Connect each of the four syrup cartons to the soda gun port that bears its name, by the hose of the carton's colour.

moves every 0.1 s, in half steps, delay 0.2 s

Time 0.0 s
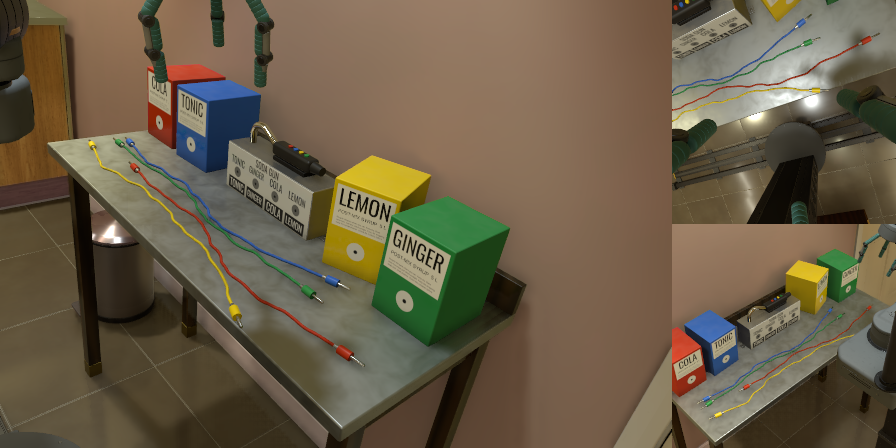C528 R466546438505597525591506459128e405461413

hold
R502500502
R506504508
R516512520502496498500
R526520534504494496500
R537528546506494494500
R545536557506494494500
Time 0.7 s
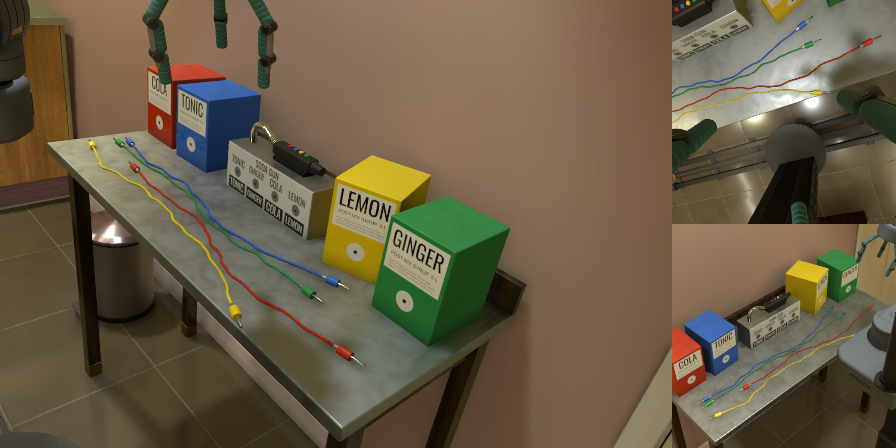C528 R467547440505596526592506461128e407461413

R551544569508494492500
R555550581508494490500
R557558587506496488500e563510551
R557566589506500488500e567512561
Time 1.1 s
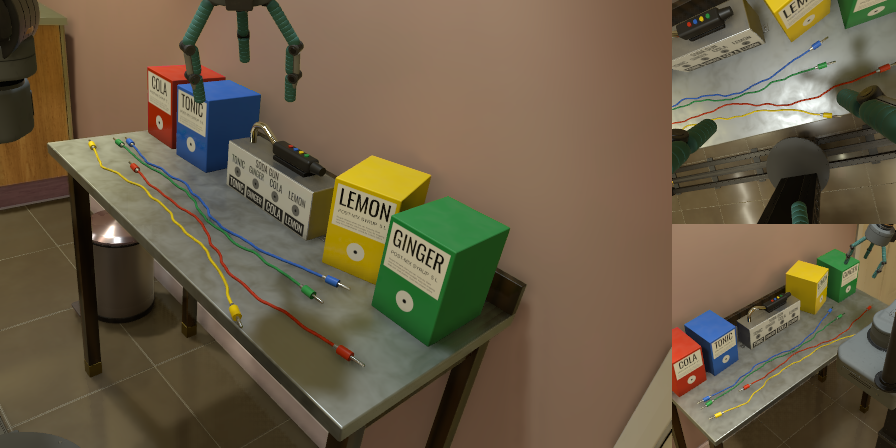C528 R478556454508595531594503466128e421463420

R555574591504502486500e569518565
R551582585500504486500e567522573
R543586576494506484500e565528581
R537590566488508484500e559532589
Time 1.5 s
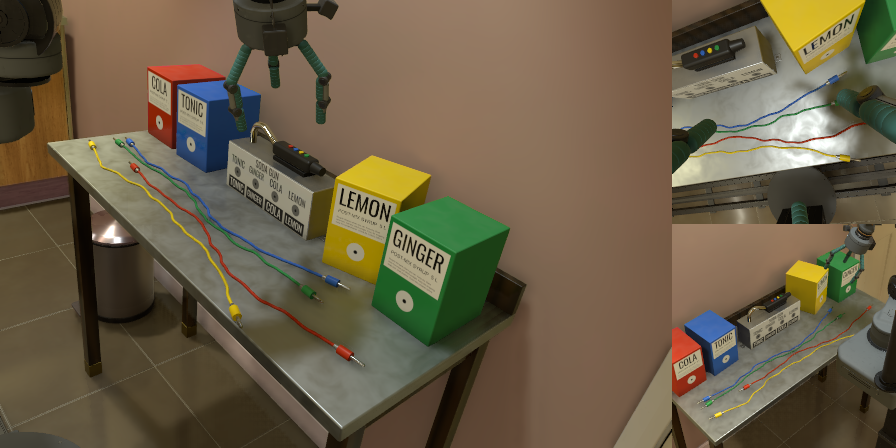C528 R488569471514593534594498467128e433466431

R527594552484508482500e555536595
R518594534478510482500
R516586512474514482500
R516572496474524480500
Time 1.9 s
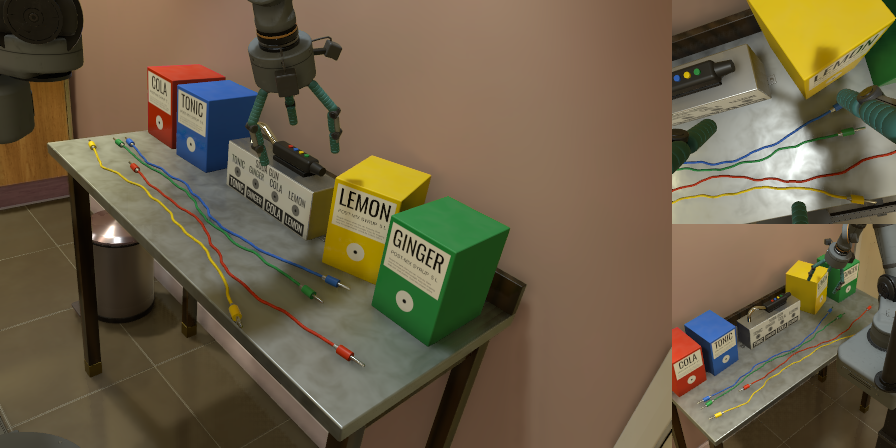C528 R496589486525593526592486463128e447473450

R516560474474536480500e523546594
R510546458472540478500e513548586
R501534444468538478500
R491520438466532480500
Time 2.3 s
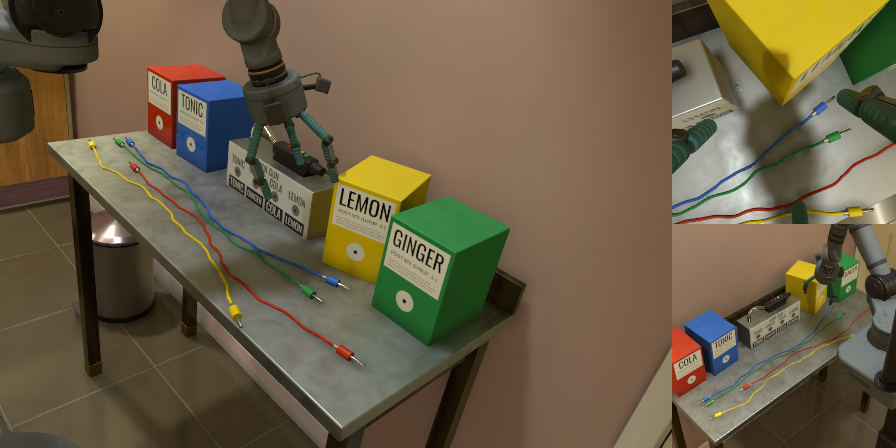C528 R500606485539592503582467452128e455482471

R485508438466528482500
R481498442468524482500
R479492446470518484500
R481488454474514488500
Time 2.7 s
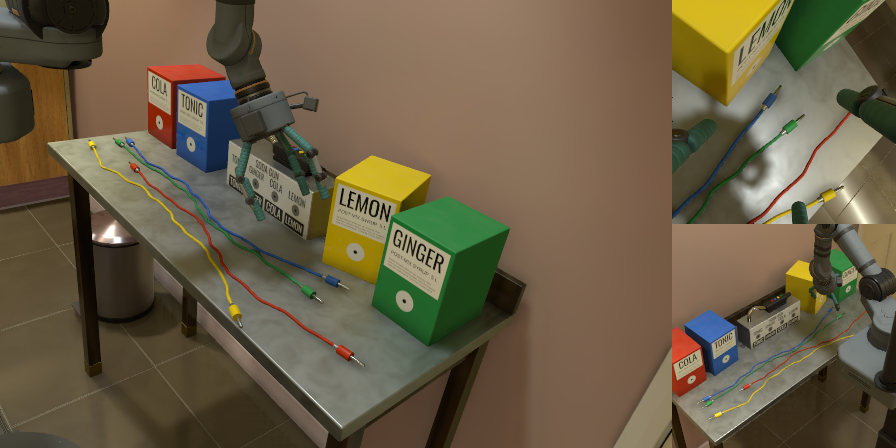C528 R499611471549581469560442445128e456493490

R484488466480512490500
R488490478484508492500
R494494488
hold
